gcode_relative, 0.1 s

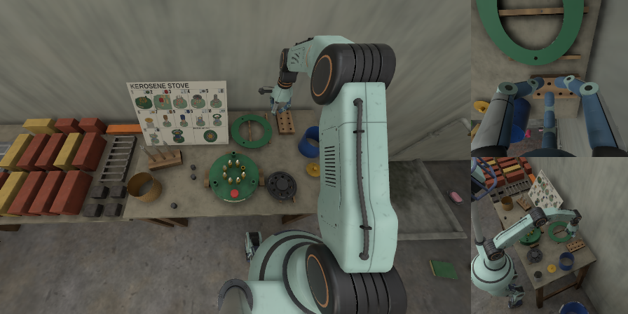R 618 11 124, 0 1 -100, 86 -50 -1, 21, tips 0 -19 146, 16 9 146, -16 9 146. Base. Head 0 62. Camera 35 210 747, 46 0 -89, 0 -100 0

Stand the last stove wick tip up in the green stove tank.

G91 G1 X16.8 Y-11.2 Z-6.5 A0.1 B-0.1 C0.2 S21.5
